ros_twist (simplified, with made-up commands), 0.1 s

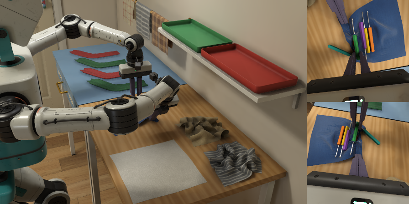R 560 -39 798, 0 58 -82, 100 0 1, 0. L 540 92 816, 1 0 -100, -100 7 -1, 14. Base. Camera 96 -1138 1554, 34 80 -50, 92 -39 0

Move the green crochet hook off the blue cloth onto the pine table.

right_twist: {linear: {x: 0.000, y: 0.000, z: 0.000}, angular: {x: 0.00, y: 0.00, z: 0.00}}
right_gripper: {position: 0.005}
left_twist: {linear: {x: 0.004, y: 0.051, z: 0.007}, angular: {x: 0.00, y: 0.00, z: 0.00}}
left_gripper: {position: 0.010}
cmd_vel: {linear: {x: 0.000, y: 0.000}, angular: {z: 0.00}}
